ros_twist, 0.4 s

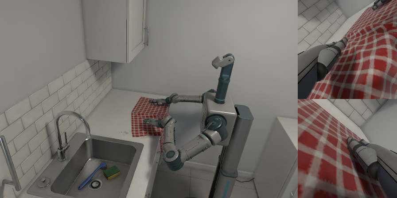R 474 -504 868, 27 -11 -96, 90 -34 29, 26, tips 56 103 75, 27 139 92, 4 150 96, -17 142 93, -40 120 81. L 450 -96 920, 20 -18 -96, -74 61 -27, 27, tips 56 -104 75, 27 -141 91, 4 -150 97, -17 -143 91, -40 -120 81. Camera 317 1232 1881, 12 -88 -47, -98 -17 5

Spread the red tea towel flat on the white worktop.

right_twist: {linear: {x: 0.000, y: 0.000, z: 0.000}, angular: {x: 0.00, y: 0.00, z: 0.00}}
right_gripper: {position: 0.011}
right_thumb: {thumb_x: 0.000, thumb_y: 0.000, thumb_z: 0.000}
right_index: {index_x: -0.001, index_y: -0.005, index_z: 0.005}
right_middle: {middle_x: 0.000, middle_y: 0.000, middle_z: 0.000}
right_ring: {ring_x: 0.000, ring_y: 0.000, ring_z: 0.000}
right_little: {little_x: 0.000, little_y: 0.000, little_z: 0.000}
left_twist: {linear: {x: -0.082, y: 0.114, z: -0.083}, angular: {x: -0.01, y: 0.00, z: 0.08}}
left_gripper: {position: 0.026}
left_thumb: {thumb_x: 0.000, thumb_y: 0.000, thumb_z: 0.000}
left_index: {index_x: 0.000, index_y: 0.000, index_z: 0.000}
left_middle: {middle_x: 0.000, middle_y: 0.000, middle_z: 0.000}
left_ring: {ring_x: 0.000, ring_y: 0.000, ring_z: 0.000}
left_little: {little_x: 0.000, little_y: 0.000, little_z: 0.000}
